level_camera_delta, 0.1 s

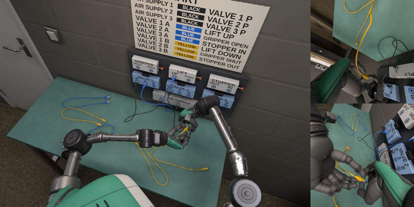R 145 878 500, 11 95 -31, -63 30 71, 1, tips 17 35 106, 19 57 107, 6 46 62, -10 43 56, -22 42 51. L 127 859 484, 71 8 70, -37 -81 46, 29, tips 15 -25 124, 24 -69 125, 6 -68 125, -10 -40 66, -22 -39 60. Base. Camera 1104, -1 80 59, 100 1 0

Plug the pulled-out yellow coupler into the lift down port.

R500500500500500500499t501508496i501492496m500500500r500500500l501500500 L498503503500500500501t500500500m500500500r500500500l500500500 B500500500
